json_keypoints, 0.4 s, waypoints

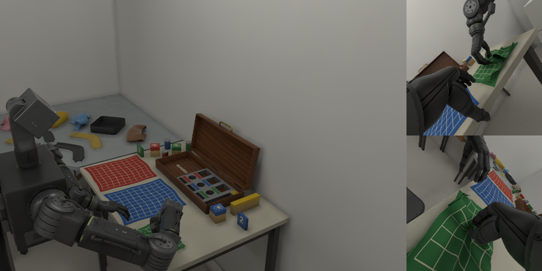R 462 -37 22, 0 0 -100, -6 100 0, 2, tips 13 35 102, 17 50 105, 3 50 104, -11 47 102, -24 48 92. L 353 100 42, 34 -16 -93, -84 39 -38, 69, tips 12 2 105, 18 -80 105, 3 -80 105, -11 -81 102, -23 -79 90. Base. Camera -66 -1170 1048, 50 76 -42, 84 -54 2
{"right": {"points": [461.9, -36.9, 142.3, 462.5, -48.2, 22.3, 461.2, -26.1, 22.2], "thumb": [12.7, 35.4, 102.0], "index": [17.0, 49.8, 104.6], "middle": [3.2, 50.4, 103.7], "ring": [-10.9, 47.3, 102.2], "little": [-23.6, 48.2, 91.8]}, "left": {"points": [312.1, 118.8, 153.5, 315.8, 117.2, 25.6, 390.9, 82.8, 59.2], "thumb": [12.2, 1.6, 104.8], "index": [17.7, -80.0, 105.1], "middle": [3.2, -80.3, 105.2], "ring": [-10.7, -80.8, 102.4], "little": [-22.9, -79.2, 90.1]}, "base": [0.0, 0.0, 0.000]}

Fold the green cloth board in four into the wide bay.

{"right": {"points": [462.2, -36.5, 162.9, 462.7, -46.8, 42.9, 461.5, -26.9, 42.9], "thumb": [14.8, 45.4, 97.9], "index": [16.9, 41.3, 101.7], "middle": [3.1, 47.3, 103.7], "ring": [-10.6, 47.0, 102.5], "little": [-23.5, 48.1, 91.8]}, "left": {"points": [311.8, 119.0, 153.4, 315.5, 117.4, 25.5, 390.6, 83.0, 59.1], "thumb": [12.3, 0.9, 104.8], "index": [17.7, -80.2, 105.1], "middle": [3.3, -79.7, 105.2], "ring": [-10.6, -80.1, 102.3], "little": [-23.6, -80.3, 89.2]}}
